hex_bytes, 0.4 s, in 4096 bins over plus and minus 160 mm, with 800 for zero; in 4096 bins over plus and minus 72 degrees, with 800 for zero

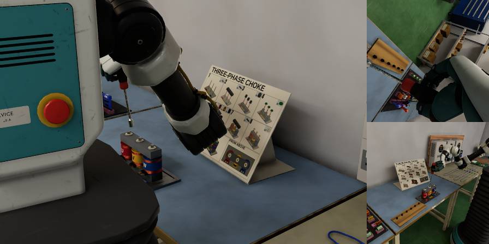R -183 352 1331, 0 53 85, -93 31 -19, 23, tips 15 24 124, 23 64 125, 6 61 125, -10 43 56, -22 42 51. Base. Camera 663, 0 35 94, 100 1 0

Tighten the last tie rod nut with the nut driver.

92D7CF7F96B67626C5E90800800800800800800800800800800800800800800800800800800
